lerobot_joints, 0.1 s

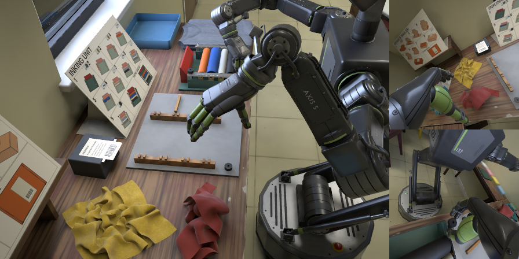R joints 96 46 -90 101 131 -87 -81, 374 -141 94, 1 1 -100, -72 69 0, 31, tips 15 24 124, 24 70 125, 7 70 125, -10 40 66, -21 39 59. L joints 126 75 -75 97 83 -107 31, 400 447 329, 1 0 -100, -97 -25 -1, 96, tips 15 12 123, 21 -106 124, 4 -106 125, -13 -107 122, -28 -104 102. Torso joints 286. Base. Camera 347 999 829, 14 -72 -67, -99 -15 -5
{"right_j1.pos": 96.3, "right_j2.pos": 46.2, "right_j3.pos": -89.9, "right_j4.pos": 101.2, "right_j5.pos": 131.5, "right_j6.pos": -86.8, "right_j7.pos": -81.3, "right_grip.pos": 32, "right_thumb_x.pos": 14.7, "right_thumb_y.pos": 24.0, "right_thumb_z.pos": 123.9, "right_index_x.pos": 24.2, "right_index_y.pos": 70.0, "right_index_z.pos": 124.9, "right_middle_x.pos": 6.5, "right_middle_y.pos": 69.9, "right_middle_z.pos": 124.9, "right_ring_x.pos": -9.9, "right_ring_y.pos": 40.3, "right_ring_z.pos": 65.8, "right_little_x.pos": -21.5, "right_little_y.pos": 39.2, "right_little_z.pos": 59.4, "left_j1.pos": 125.6, "left_j2.pos": 75.3, "left_j3.pos": -74.9, "left_j4.pos": 97.0, "left_j5.pos": 82.9, "left_j6.pos": -107.2, "left_j7.pos": 31.1, "left_grip.pos": 100, "left_thumb_x.pos": 15.0, "left_thumb_y.pos": 12.0, "left_thumb_z.pos": 123.1, "left_index_x.pos": 21.1, "left_index_y.pos": -105.6, "left_index_z.pos": 124.2, "left_middle_x.pos": 4.0, "left_middle_y.pos": -106.2, "left_middle_z.pos": 125.3, "left_ring_x.pos": -12.5, "left_ring_y.pos": -106.9, "left_ring_z.pos": 121.5, "left_little_x.pos": -28.1, "left_little_y.pos": -104.4, "left_little_z.pos": 102.2, "t1.pos": 285.6, "forward.pos": 0.0, "left.pos": 0.0, "turn_left.pos": 0.0}

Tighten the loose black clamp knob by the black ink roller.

{"right_j1.pos": 96.5, "right_j2.pos": 46.2, "right_j3.pos": -90.1, "right_j4.pos": 101.5, "right_j5.pos": 131.0, "right_j6.pos": -86.4, "right_j7.pos": -80.6, "right_grip.pos": 28, "right_thumb_x.pos": 14.7, "right_thumb_y.pos": 28.0, "right_thumb_z.pos": 123.9, "right_index_x.pos": 24.2, "right_index_y.pos": 67.0, "right_index_z.pos": 124.9, "right_middle_x.pos": 6.6, "right_middle_y.pos": 65.9, "right_middle_z.pos": 124.9, "right_ring_x.pos": -9.9, "right_ring_y.pos": 40.1, "right_ring_z.pos": 65.1, "right_little_x.pos": -21.3, "right_little_y.pos": 39.2, "right_little_z.pos": 59.5, "left_j1.pos": 125.6, "left_j2.pos": 75.3, "left_j3.pos": -74.9, "left_j4.pos": 97.0, "left_j5.pos": 82.8, "left_j6.pos": -107.2, "left_j7.pos": 31.1, "left_grip.pos": 100, "left_thumb_x.pos": 15.0, "left_thumb_y.pos": 12.0, "left_thumb_z.pos": 123.1, "left_index_x.pos": 21.1, "left_index_y.pos": -105.6, "left_index_z.pos": 124.2, "left_middle_x.pos": 4.0, "left_middle_y.pos": -106.2, "left_middle_z.pos": 125.3, "left_ring_x.pos": -12.5, "left_ring_y.pos": -106.9, "left_ring_z.pos": 121.5, "left_little_x.pos": -28.1, "left_little_y.pos": -104.4, "left_little_z.pos": 102.2, "t1.pos": 285.6, "forward.pos": 0.0, "left.pos": 0.0, "turn_left.pos": 0.0}
